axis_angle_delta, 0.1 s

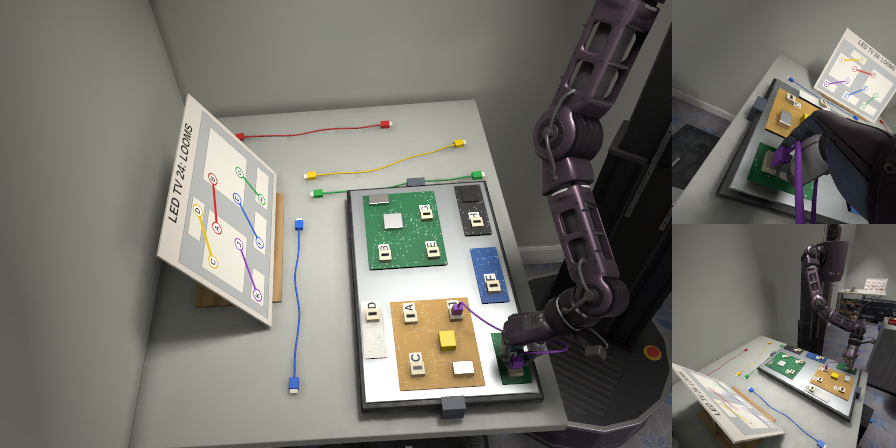R 501 -109 73, 19 5 -98, 40 -92 3, 5, tips 7 26 104, 14 48 106, 5 38 53, -9 36 47, -19 36 42. Base. Camera 1019 -71 1040, -50 -38 -78, -55 83 -6

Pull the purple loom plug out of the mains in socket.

position: 0.0 0.0 -0.7; rotation: -0.77 0.63 0.00 2.9; gripper: 0.0; thumb: 1.0 3.5 -1.7; index: 0.7 -3.5 -2.2; ring: 0.0 0.0 0.0; little: 0.1 0.0 0.0
base: 0.0 0.0 0.0
